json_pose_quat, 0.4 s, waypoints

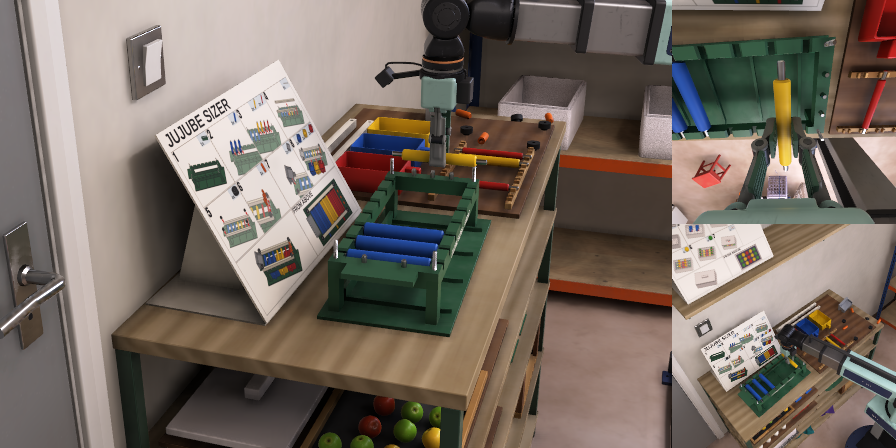R 227 -588 1000, -1 0 -100, -100 -2 1, 16. Base. Camera 1658 -281 1526, -87 -29 -41, -32 95 -1
{"arm": {"position": [0.227, -0.588, 1.000], "rotation": [0.002, 0.714, -0.700, -0.002], "gripper": 0.016}, "base": [0.000, 0.000, 0.000]}

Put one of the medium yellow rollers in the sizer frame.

{"arm": {"position": [0.327, -0.602, 0.990], "rotation": [0.001, 0.709, -0.705, -0.001], "gripper": 0.000}}
